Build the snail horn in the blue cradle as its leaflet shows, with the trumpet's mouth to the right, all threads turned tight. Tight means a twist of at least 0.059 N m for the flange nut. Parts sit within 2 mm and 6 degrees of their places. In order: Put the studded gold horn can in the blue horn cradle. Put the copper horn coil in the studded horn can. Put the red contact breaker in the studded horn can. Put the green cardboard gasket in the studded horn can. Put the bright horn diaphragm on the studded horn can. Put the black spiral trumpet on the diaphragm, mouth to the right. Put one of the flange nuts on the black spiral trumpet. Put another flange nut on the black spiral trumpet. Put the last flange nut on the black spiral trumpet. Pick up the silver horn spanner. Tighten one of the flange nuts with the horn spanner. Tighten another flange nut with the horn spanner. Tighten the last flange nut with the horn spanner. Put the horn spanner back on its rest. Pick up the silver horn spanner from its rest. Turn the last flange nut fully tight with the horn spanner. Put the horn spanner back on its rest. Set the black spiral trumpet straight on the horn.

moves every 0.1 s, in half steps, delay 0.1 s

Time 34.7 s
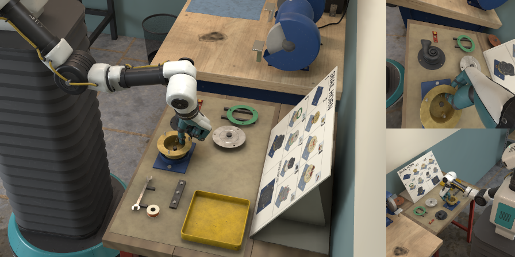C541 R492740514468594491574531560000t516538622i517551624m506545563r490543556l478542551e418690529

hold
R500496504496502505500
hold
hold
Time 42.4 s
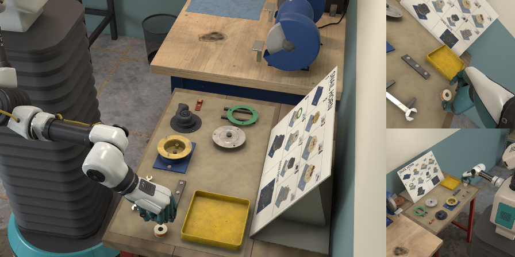C541 R477740442505600499599495485028t515517624i515577626m506543574r490540566l478539560e383687488

hold
hold
hold
hold
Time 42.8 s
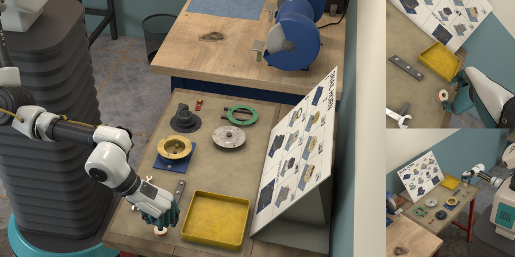C541 R478740440505600498598495480028t515517624i515577626m506543574r490540566l478539560e385687489

R497510501
R497524501502502501500
R497530503
R499522504500500500500
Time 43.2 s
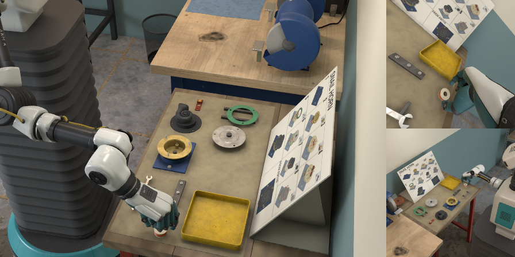C541 R478744440505600499598495479028t515517624i515577626m506543574r490540566l478539560e387688490

R499512504
R499502502
hold
hold
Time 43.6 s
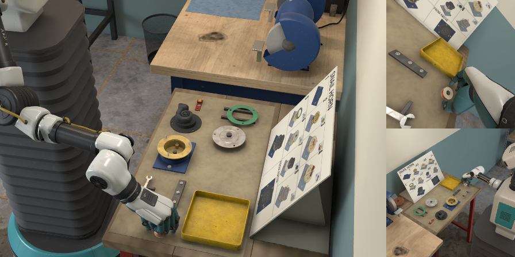C541 R478746440505600498598495480028t515517624i515577626m506543574r490540566l478539560e387688491

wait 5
Rt500506500i500495500
hold
Rt500506500i500494500
Rt500504500i500494500
Rt500504500i500494500
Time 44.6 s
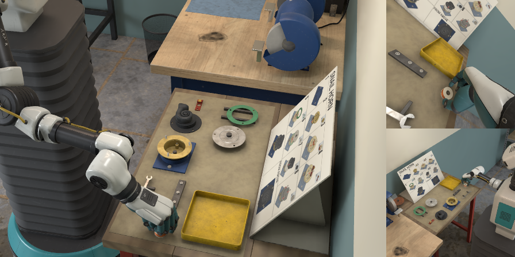C541 R478746440505600498598495480020t515523624i515572626m506543574r490540566l478539560e387688491

Rt500501500i500494500
Rt500503499i500496499
Rt501507498i501492498m500500497r500500497l501500497
Rt501508498i501493498
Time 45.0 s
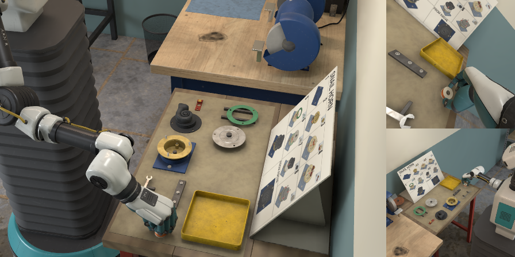C541 R478746440505600498598495480017t515524624i515568626m506543574r490540566l479539560e387688491

Rt501509498i501492498m500500497r500500497
R499488504m500500497r500500497l501500497
R499478504t500508499m500500497
R499464502m500500497r500500497l500500498
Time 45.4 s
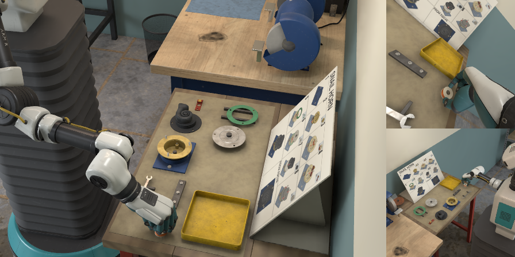C541 R478745440505600498598495480012t515527624i515565625m507543569r490540561l479539555e387688490

R499456502m500500497r500501497l500501498
R499458502t500504499
R499474504t500502500i500497500m500501499r500502499l500501499
Rm500501501r500501501
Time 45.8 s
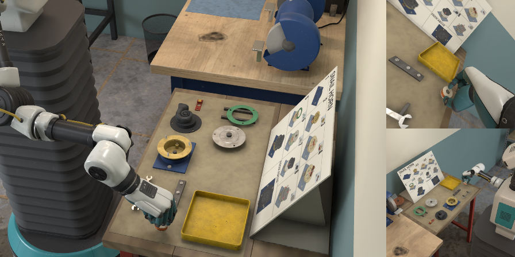C541 R478739440505600498598495480011t515528624i515565625m507544566r490541558l479540553e385687488

Rl500500501
hold
R499496508r500500501
R501488539501496496500m500499501
R503482577503494493500t500504499i500495499
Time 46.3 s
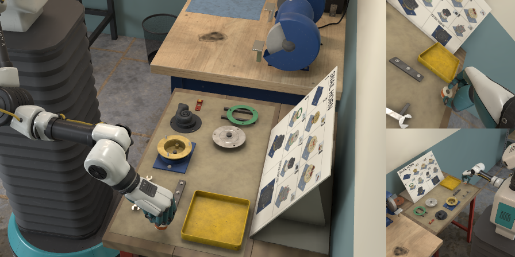C541 R478738440505600498598495480012t515528624i515565625m507544567r490542560l478540554e384687488

R506478602504490491500
R505480610504490491500i501495499
R506480608504490491500
R507480606504490491500
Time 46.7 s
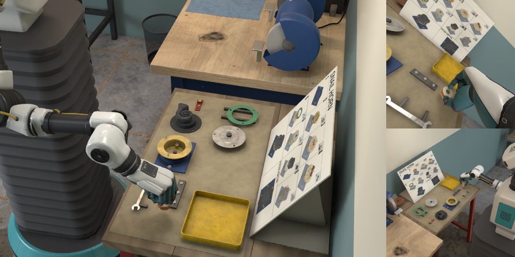C541 R479735457510599500598490485011t515528624i515565626m507543568r490542560l478540554e378692492

R507480606506490491500
R507482606506490491500
R507480606506490491500
R507482606504490491500
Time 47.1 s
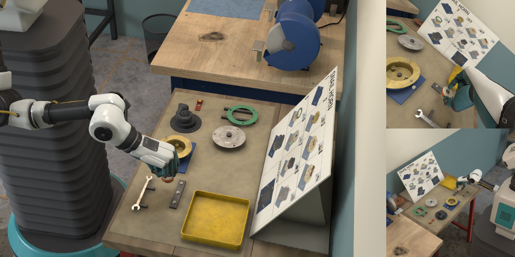C541 R480732476516599504598485490011t515528624i515565626m507543568r490542560l478540554e374697501

R507484606503490493500
R507494606505490493500
R508512603506490491500
R506532593505492493500
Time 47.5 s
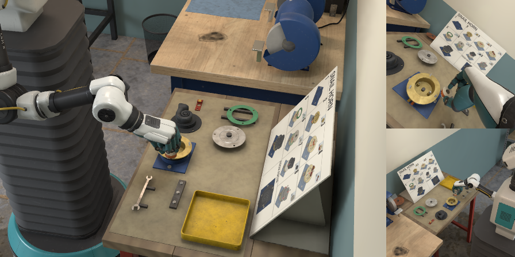C541 R482730496521598507598480496011t515528624i515565626m507543568r490542560l478540554e374704514

R504528560504494495500
R502512527
hold
hold
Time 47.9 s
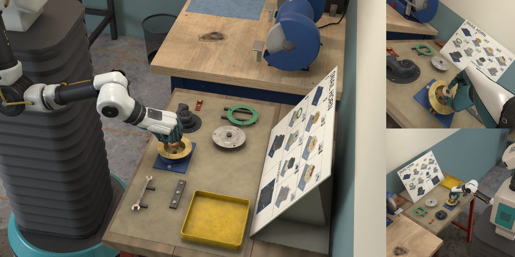C541 R483735509524597511597476499011t515528624i515565626m507543568r490542560l478540554e374707526

hold
hold
hold
R501498503
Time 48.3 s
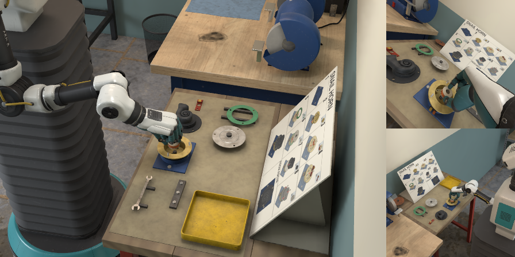C541 R483735509524597511597476499011t515528624i515565626m507543568r490542560l478540554e374707526

R501498503
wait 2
R501502503498500499500
R503506503
R501512503
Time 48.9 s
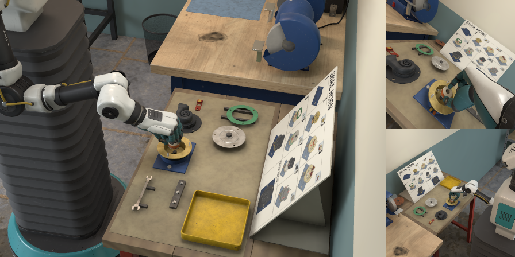C541 R483735509524597511597476500011t515528624i515565626m507543568r490542560l478540554e374707526

R502512501
R500514500
R499512502
R499506502
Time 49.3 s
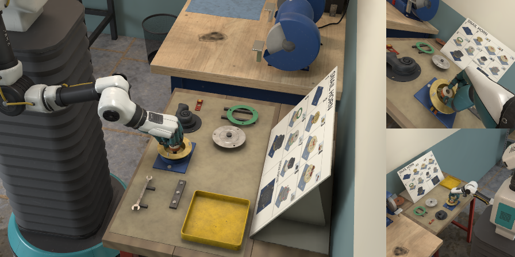C541 R483738509524597511597476500011t515528624i515565626m507543568r490542560l478540554e374707527

hold
hold
Rt500503500i500496499
Rt500501500i500499500
Rt500499500i500501500
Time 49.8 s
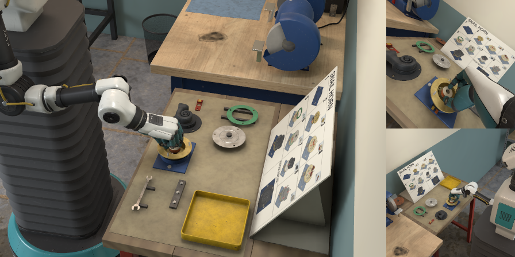C541 R483739509524597511597476500011t515528624i515565626m507543568r490542560l478540554e374707527

Rt500497500i500503500
Rt500494500i500505500
Rt500491500i500507500m500500502r500500502l500500502
Rt500491500m500500505r500498503l501498503
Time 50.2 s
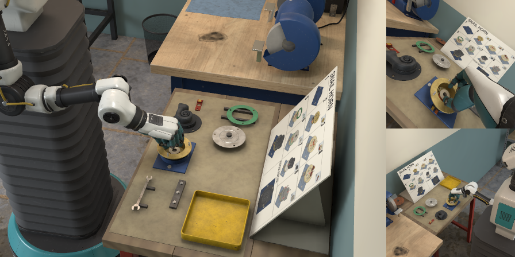C541 R483739509524597511597476500014t515527624i515568626m507543568r490542560l478540554e374707527

Rt500490501r500499505
Rt500490501m499500504r500499503l501499503
R497500503t499490501r500500502
R497498503t499490501r500500501
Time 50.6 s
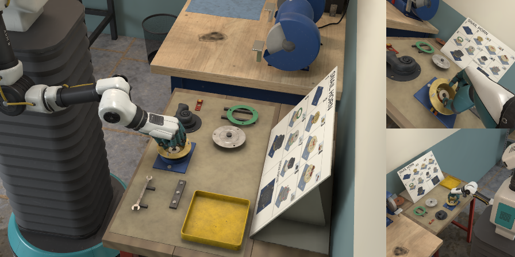C541 R484739509524596511597476500020t516523624i515573626m506543573r490540565l479538558e374707527

R497490503t499490501
R495476502t499489501
R495462502t499490500l500500501
R497454503
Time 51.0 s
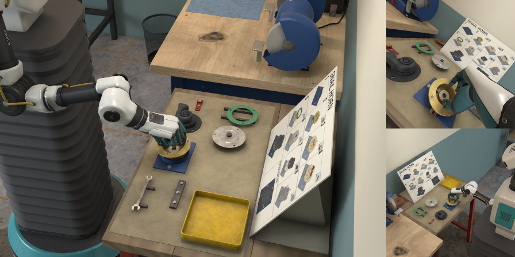C541 R484736509524597511597476500026t515517625i515573626m506543574r490540566l479539559e374707526

R499464502t500502500
Rt501507500
Rt501508500
hold
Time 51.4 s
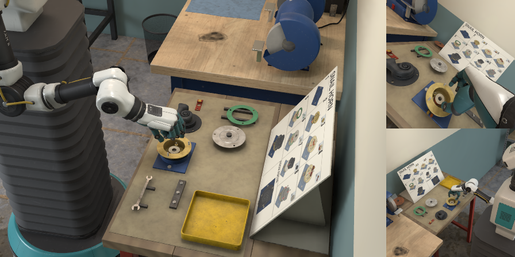C541 R483731509524597510597476500026t515517625i515573626m506543574r490540566l479539560e374707526

hold
hold
R500496500 B500501500
R499496497 B500502500
